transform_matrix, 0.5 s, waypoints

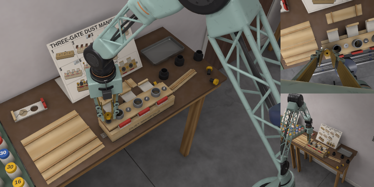R 703 235 137, 1 0 -100, -40 -92 0, 33. Camera 69 573 1117, 50 -40 -77, -61 -79 1
matrix: 0.918 -0.396 0.007 0.703 -0.396 -0.918 0.001 0.235 0.006 -0.003 -1.000 0.137; gripper: 0.033

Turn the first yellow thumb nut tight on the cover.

matrix: 0.918 -0.397 0.008 0.719 -0.397 -0.918 0.001 0.228 0.007 -0.004 -1.000 0.136
